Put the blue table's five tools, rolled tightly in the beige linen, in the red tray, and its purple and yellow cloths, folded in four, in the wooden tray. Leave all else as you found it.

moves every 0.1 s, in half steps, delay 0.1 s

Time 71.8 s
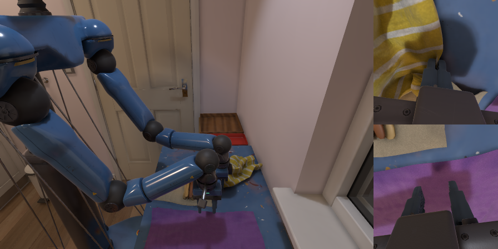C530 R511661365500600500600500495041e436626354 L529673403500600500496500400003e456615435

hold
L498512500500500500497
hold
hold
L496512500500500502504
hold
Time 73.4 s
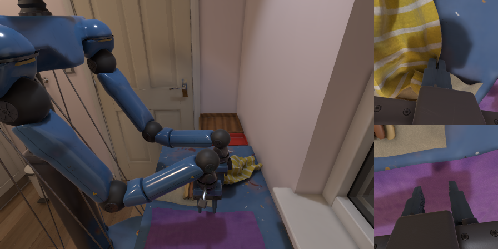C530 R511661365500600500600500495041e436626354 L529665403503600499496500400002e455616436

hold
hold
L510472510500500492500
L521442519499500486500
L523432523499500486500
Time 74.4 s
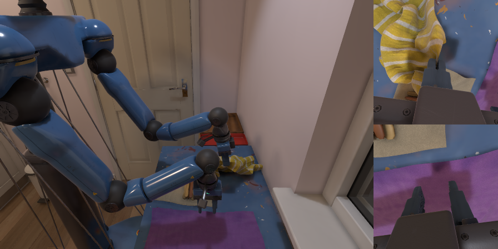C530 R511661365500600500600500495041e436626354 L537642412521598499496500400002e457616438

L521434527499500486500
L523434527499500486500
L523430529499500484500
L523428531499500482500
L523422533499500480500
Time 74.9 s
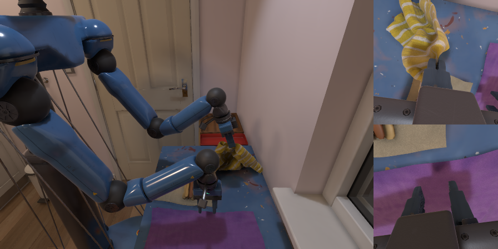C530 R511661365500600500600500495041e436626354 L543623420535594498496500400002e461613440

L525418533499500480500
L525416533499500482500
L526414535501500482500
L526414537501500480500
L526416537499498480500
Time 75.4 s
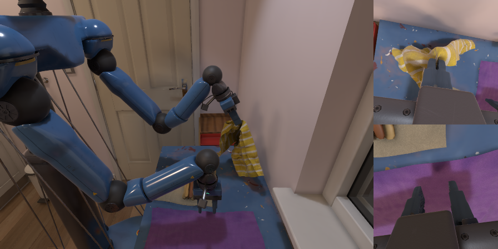C530 R511661365500600500600500495041e436626354 L551599429551586498495500400002e469607443

L524418537499500482500
L524420537499500482500
L522428537499500480500
L520436537499500480500
L516444537499500480500
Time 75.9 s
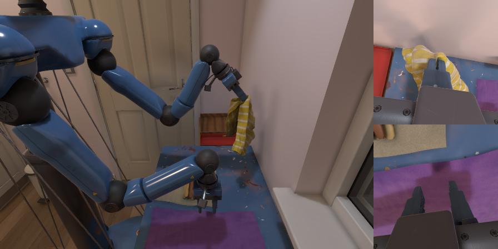C530 R511661365500600500600500495041e436626354 L558576441568574497496500400002e476601448

L514454535499500480500
L512466536499500480500
L508478536499500482500
L502490536
L493498534500500496500
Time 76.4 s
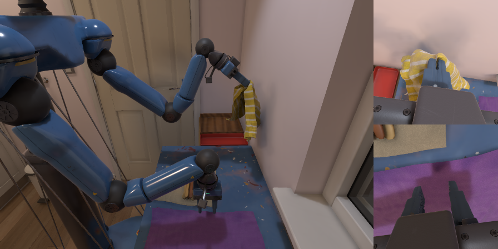C530 R511661365500600500600500495041e436626354 L560568450578562496496500400002e476601454

L487502533
L481506535
L477510533
L477512531
L485508519
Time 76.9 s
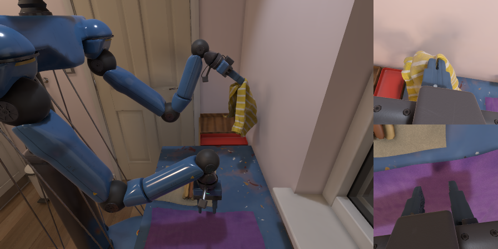C530 R511661365500600500600500495041e436626354 L556570459579561496495500400002e472605460

hold
hold
hold
hold
L514524501500500506500
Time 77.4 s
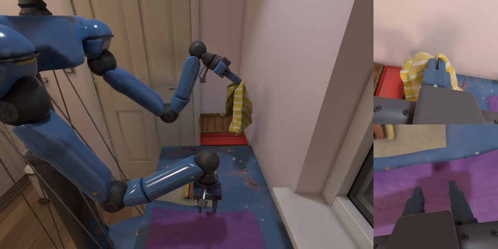C530 R511661365500600500600500495041e436626354 L555570461579562496495500400002e472605461

L526550501501500512500
L528558501501500514500
L524556501501500514500
L518556501501500514500
L514554501501500514500
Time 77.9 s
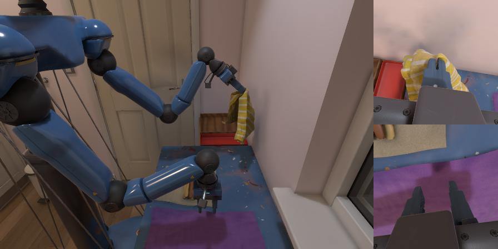C530 R511661365500600500600500495041e436626354 L561584461571570496495499400002e471606460

L508552502501500514500
L504554502501500514500
L502554502501500514500
L500552502501500514500
L496552502501500514500
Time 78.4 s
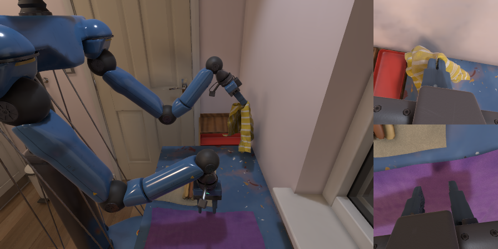C530 R511661365500600500600500495041e436626354 L563600462560580497496499400002e469608460

L490552504501500512500
L480552505500500510500
L474552505501500512500
L468552507501500512500
L462552508501500512500
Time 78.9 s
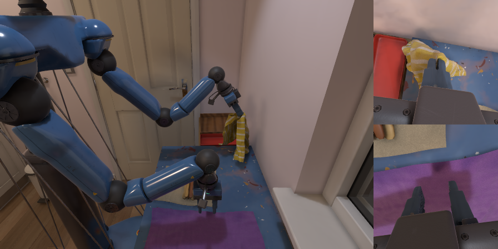C530 R511661365500600500600500495041e436626354 L559615463551586497496499400002e464612460

L458550508501500512500
L456552508501500512500
L452552508501500512500
L450548506501500512500
L452546506501500512500
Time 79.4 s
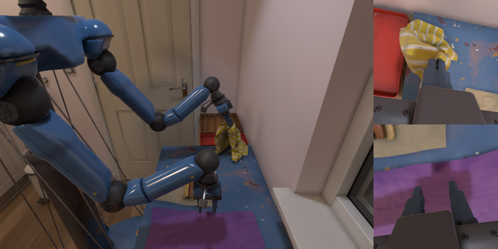C530 R511661365500600500600500495041e436626354 L547629465541591498496499400002e454619461

L452546506503500512500
L452546506503500512500
L452544506501500512500
L452542506500500510500
L450544504500500510500
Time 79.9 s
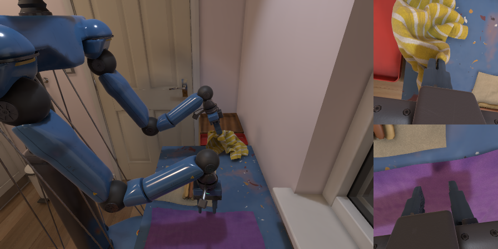C530 R511661365500600500600500495041e436626354 L532643467530596499495500400002e444624460

L446544504500500510500
L442544507500500508500
L438546507500500508500
L438544505500500510500
L438544505500500510500
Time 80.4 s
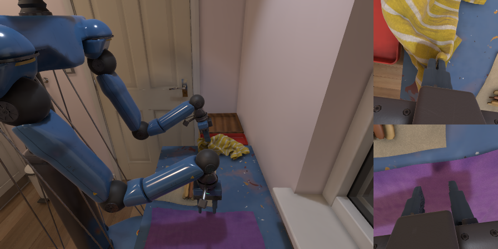C530 R511661365500600500600500495041e436626354 L517655468522598499495500400002e430629459

L438542505500500510500
L442538505500500510500
L448534504500500508500
L454528504500500508500
L462524502500500510500
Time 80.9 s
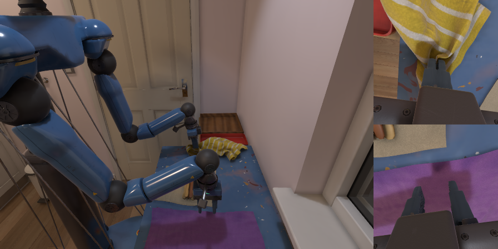C530 R511661365500600500600500495041e436626354 L501666469514599499495500400002e417632458

L472516501500500510500
L482510501500500508538
L490506500
L496502500500500502500
hold
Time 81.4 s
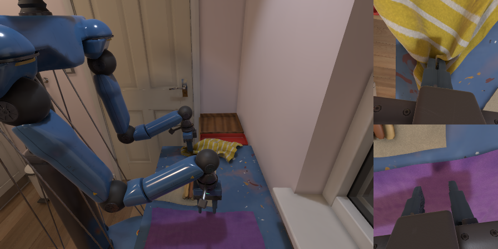C530 R511661365500600500600500495041e436626354 L496669470507600499495500400016e415632458

hold
hold
hold
hold
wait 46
L502474500500504494500
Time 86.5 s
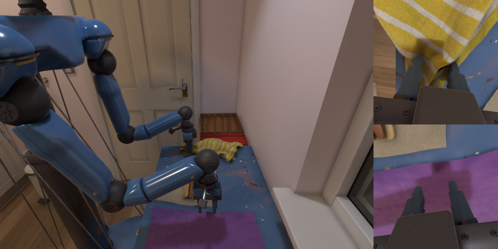C530 R511661365500600500600500495041e436626354 L496669470507600499495500400040e416632458

L504450500502510490500
L502444498501512488500
L502448496501512488500
L502460496502512490500
L504474496502514490500
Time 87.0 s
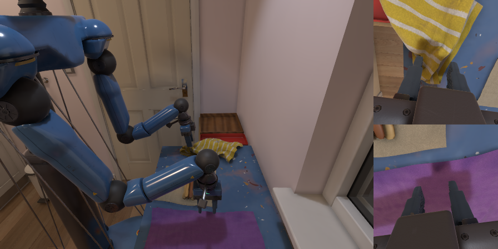C530 R511661365500600500600500495041e436626354 L497656469518598499485502401040e415632458

L504488494502522494500
L504496490504530498497
L503500486506534502500
L507500482506536502500
L509500476504536502500
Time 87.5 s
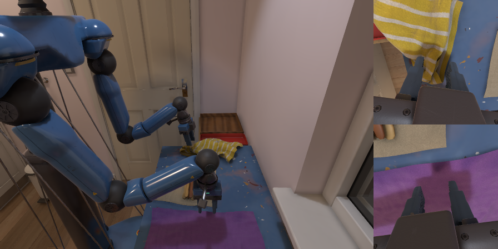C530 R511661365500600500600500495041e436626354 L498654465519598498454507411037e415632457

L511500472504534502500
L513500469506534502500
L515502467506536502497
L516502463504536502500
L518500461504534502500
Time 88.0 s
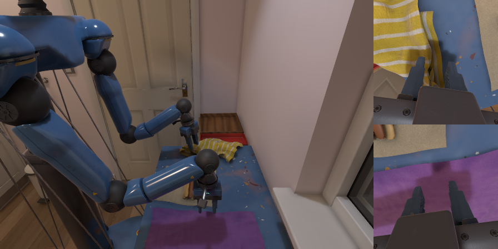C530 R511661365500600500600500495041e436626354 L502655456516599497427510432034e420631457

L518502461504534502500
L518500461504536500500
L518502459506536500500
L520502459506534500497
L520502459504534502500
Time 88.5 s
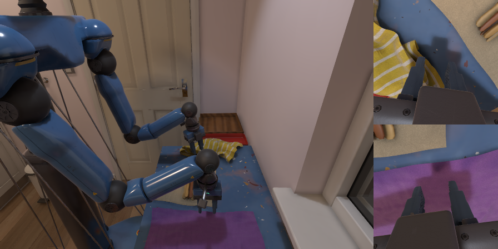C530 R511661365500600500600500495041e436626354 L507655446514599497410512458034e426630455

L520502461504536502496
L520502461504536502500
R500500502500500500497 L518502463506534502500
R503504514500502500500 L517502465506534502500
R505508528500504500500 L519502467504536500500
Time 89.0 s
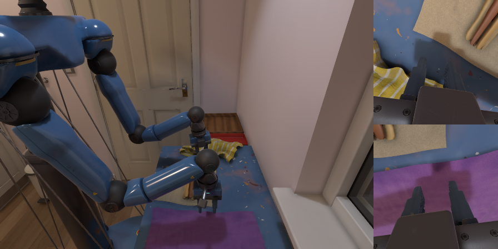C530 R512661367500600500600500494038e436626354 L513656434511599498401511495030e434628451

R507510532500504500500 L517502471504536500500
R507510532500504500497 L515504475504532502500
R505508532500504500500 L513508477502518504497
R505508534 L513510477502506506500
R507510532500504500500 L511516479502502506500
